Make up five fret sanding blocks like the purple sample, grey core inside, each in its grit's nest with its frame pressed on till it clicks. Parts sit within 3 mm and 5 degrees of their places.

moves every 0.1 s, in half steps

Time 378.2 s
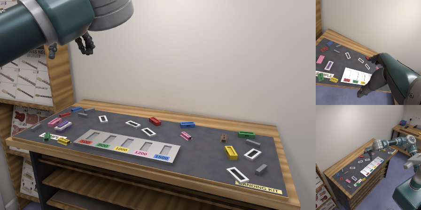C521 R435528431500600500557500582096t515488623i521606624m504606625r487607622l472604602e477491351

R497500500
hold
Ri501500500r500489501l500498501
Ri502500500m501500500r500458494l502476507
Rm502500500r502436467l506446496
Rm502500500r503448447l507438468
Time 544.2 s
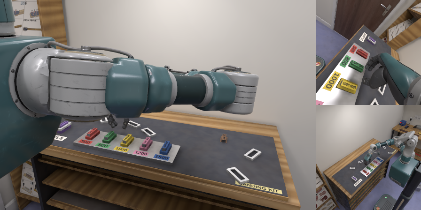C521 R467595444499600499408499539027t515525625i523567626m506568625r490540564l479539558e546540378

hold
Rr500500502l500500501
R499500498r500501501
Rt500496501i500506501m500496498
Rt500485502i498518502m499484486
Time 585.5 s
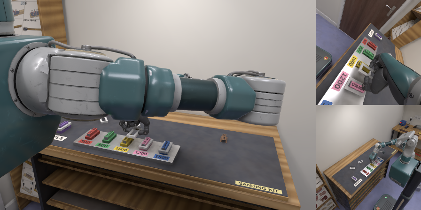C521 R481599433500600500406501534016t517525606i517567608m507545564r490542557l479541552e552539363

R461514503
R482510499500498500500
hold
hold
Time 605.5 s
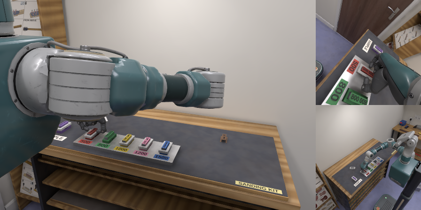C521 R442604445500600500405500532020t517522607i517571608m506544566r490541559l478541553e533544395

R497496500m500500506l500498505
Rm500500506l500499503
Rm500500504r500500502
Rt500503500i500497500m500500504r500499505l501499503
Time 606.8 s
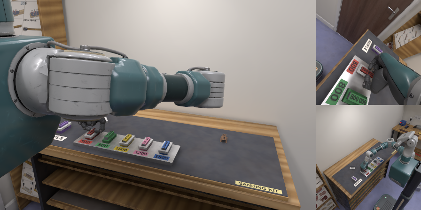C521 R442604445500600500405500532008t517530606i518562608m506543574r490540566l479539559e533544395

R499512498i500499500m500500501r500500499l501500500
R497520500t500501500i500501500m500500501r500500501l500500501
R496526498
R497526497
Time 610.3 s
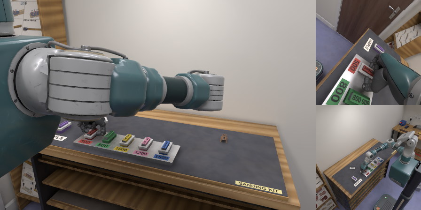C521 R442607445500600500405500532016t517525607i517568608m506543574r490540566l478539559e533546395

Rt500499499i500498499
Rt500502498i501496498m500500498r500500498l501500498
Rt500506497i501494497m500500497r500500497
Rt500507498m500500497l501501497
R497498500t501508498i501492498m500500497r500500497
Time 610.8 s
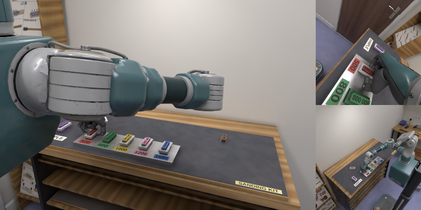C521 R442607445500600500405500532015t517525606i517567607m506543571r490540564l479539557e533546395

R497494500m500500497r500500497l501500497
Rm500500497l500500498
R499496498m500500497r500500497l500500498
Ri501492496m500500497l500500498
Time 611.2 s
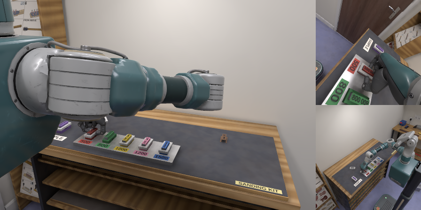C521 R442606445500600500405500532015t517525607i517567608m506543568r491540561l479540555e533546395

Rm500500497r500500497l500501498
hold
R497498500m500501497r499501498l500501498
R497496500
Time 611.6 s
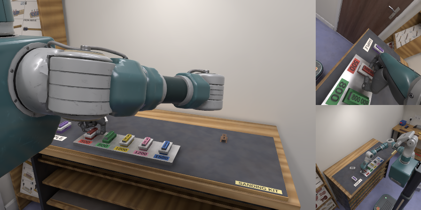C521 R442606445500600500405500532015t517525607i517567608m506544564r490541558l479541552e533546395

hold
R497496497m500501499r500501499l500501499
hold
hold
Rr500502499
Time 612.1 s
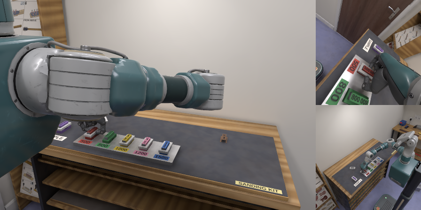C521 R442605445500600500405500532016t517525607i517567608m506545562r490542556l478542551e533545395

R497504500t500504499i501496499r500501500
R497510500t501500500i500499500r500499500
R497510500t500499500i500501500
Rt500498500i500502500r500499500
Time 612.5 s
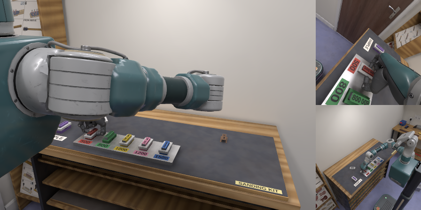C521 R442607445500600500405500532017t518524607i517568608m506545562r490541556l478542551e533546395

Rt499497500i500502500
R497498497t499497500i499503500
R497484497t499494500i499507500m500499504r500499502l500499503
R499458498502500499500t499496500m500498507r500499506e505470503
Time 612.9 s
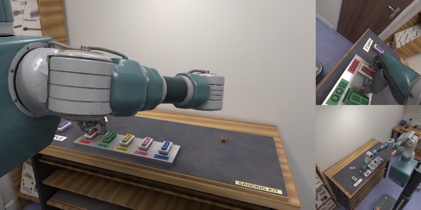C521 R442605445500600500405500532025t517519607i516573608m506544564r490541557l478541552e533546395

R497452503502506499500m500499508r500500505l501498506e505468503
R498468507500514500500i500501499m500499507r500500503l500499504
R499490514500528500500m500500505r500500502l500500503
R499496524500544500500r500500502l500500502
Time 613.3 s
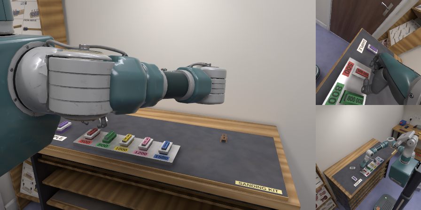C521 R443599447500600500411500545026t516518607i516576607m506543573r490540562l478540557e534541395

R497496531500556500500
R498496535500562500500r500500502
R497496538500564500500r500500502l500500501
R498498535500566500500r500500502
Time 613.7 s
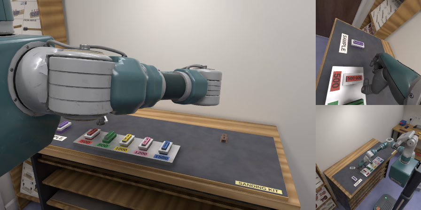C521 R443598455500600500439500579026t516518607i516576607m506543574r490540565l478540558e531543397

R498498535502566499500
R497498538502566499500e466516528
R497498538500566500500l501499501e457516532
R499498537500566500500e452516533
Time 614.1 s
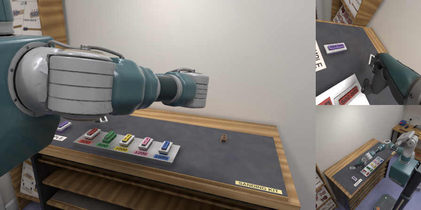C521 R443598463500600500482500598026t516518607i516576607m506543574r490540566l479539559e524547402

R498500535502566499500e448514534
R498500535502566499500e442512537
R498500535500566500500e438512535
R498502535500566500500e434514533
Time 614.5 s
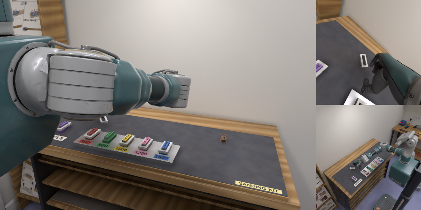C521 R443598471499600500529500596026t516518607i516576607m506543574r490540566l479539560e513550409

R499502537500566500500e431508533
R498502535499566498500
R499500537499566498500
R498502535500564497500e420502526
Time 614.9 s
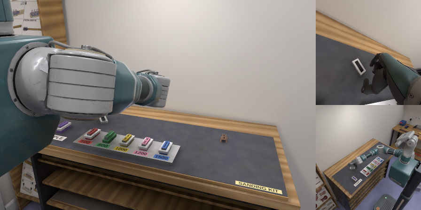C521 R443598479499600500570501571026t516518607i516576607m506543574r490540566l479539560e498551416

R498508532502560499500e428484525
R498514530502554499500e435470524
R499520524500544500500e443476518
R500524516500530500500
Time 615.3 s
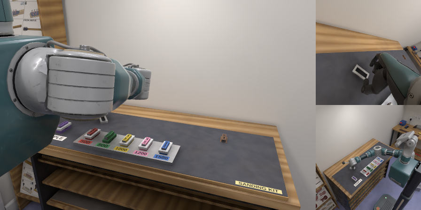C521 R443602485500600500591500542026t516518607i516576607m506543574r490540566l479539560e484547420

R499520508500516500500
R501512502
hold
R500500497
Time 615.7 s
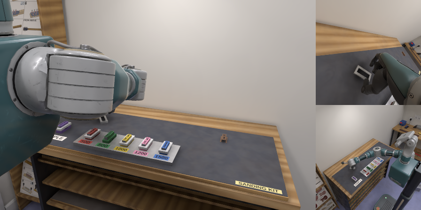C521 R443604486500600500593500538026t516518607i516576607m506543574r490540566l479539560e481548420

hold
hold
R499516498
R499532498
R497534497
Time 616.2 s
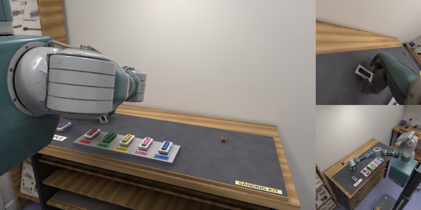C521 R443608486500600500592500538026t516518607i516576607m506543574r490540566l479539560e480550420

R499524498
R499516498
R499510498
hold
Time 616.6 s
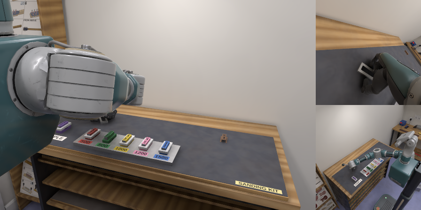C521 R443612486500600500592500538026t516518607i516576607m506543574r490540566l479539560e480552419

hold
Rt501505500i501495501
hold
hold
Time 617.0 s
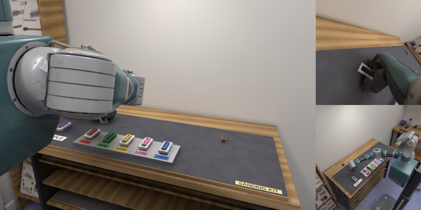C521 R443612486500600500592500538021t517522607i517572608m506543574r490540566l479539560e480552419

Ri500495500
Ri500495500
Rt500499500i501495500
Rt499496500i500495500
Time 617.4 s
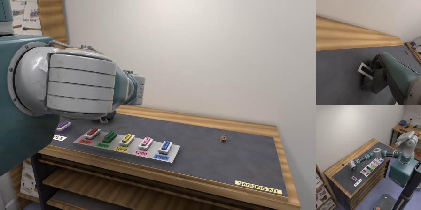C521 R443612486500600500592500538018t517523607i517568608m506543574r490540566l479539560e480552419

Ri500495500
Ri500495500
Ri501495500
Ri501495500
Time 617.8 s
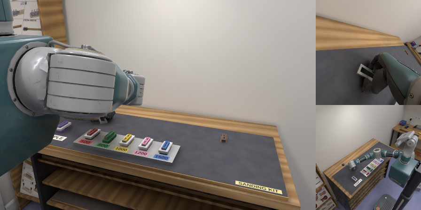C521 R443612486500600500592500538019t516519607i518563608m506543574r490540566l479539560e480552419

Rt500503499i500499499
Rt500506498i500498498m500500497r500500497l500500498
hold
Rt501504499i501496499m500500497l501500497
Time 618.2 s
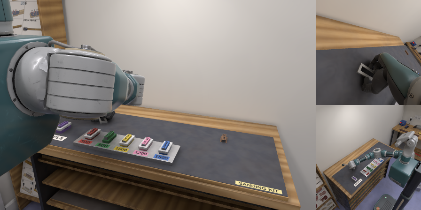C521 R443612486500600500592500538017t516523606i518565608m506543571r490540563l479539558e479552419

Rm500500497r500500497l501501497
Rt500502499m500500497
hold
Rm500500497r500500497l500500498
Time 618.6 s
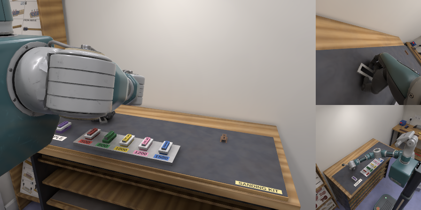C521 R443612486500600500592500538016t517523607i518565608m506543568r491540561l479540555e479552419

R499484498
R499456498
R501438494500496500500m500501498r499501499l500501499e519464508
R504440486502486499500e535466505
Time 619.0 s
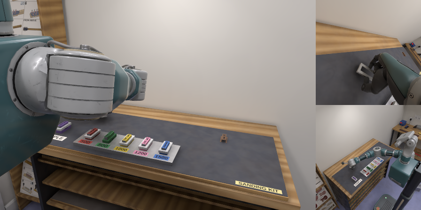C521 R443603485500600500592500540017t517523607i518565608m506544565r490541558l479540553e481549420

R508456478500470500500
R509478470500456500500t499502499r500501499l500501499
R513492462500446500500
R514496457500438500500
